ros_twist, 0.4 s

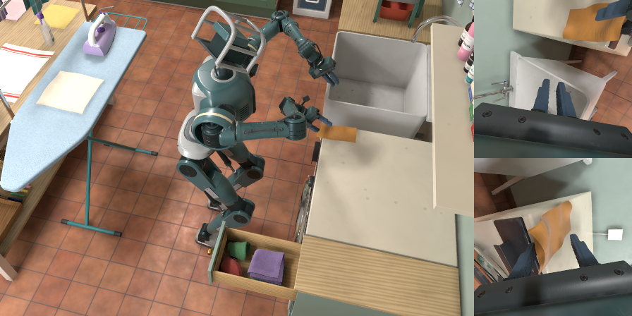R 470 111 878, 87 1 -50, 50 1 87, 60. L 475 252 1029, 70 -3 -72, -72 2 -70, 14. Base. Camera 399 -1351 2458, -14 60 -79, 97 23 0

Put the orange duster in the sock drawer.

right_twist: {linear: {x: 0.001, y: -0.001, z: 0.001}, angular: {x: 0.00, y: 0.00, z: 0.00}}
right_gripper: {position: 0.020}
left_twist: {linear: {x: 0.000, y: 0.000, z: 0.000}, angular: {x: 0.00, y: 0.00, z: 0.00}}
left_gripper: {position: 0.014}
cmd_vel: {linear: {x: 0.000, y: 0.000}, angular: {z: 0.000}}
